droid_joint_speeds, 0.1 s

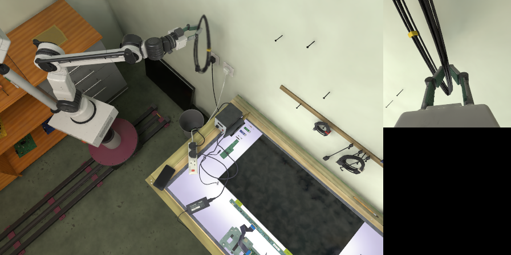R joints 68 19 83 71 41 -67, 491 -720 1460, 86 -46 -22, 49 86 14, 9. Torso joints 268. Base. Camera -268 -1079 2347, 30 20 -93, 40 -91 -6

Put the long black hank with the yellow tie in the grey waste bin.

[0.00, 0.00, 0.00, 0.00, 0.00, 0.00, 1.00, 0.000, -0.188, 0.092, 0.32]
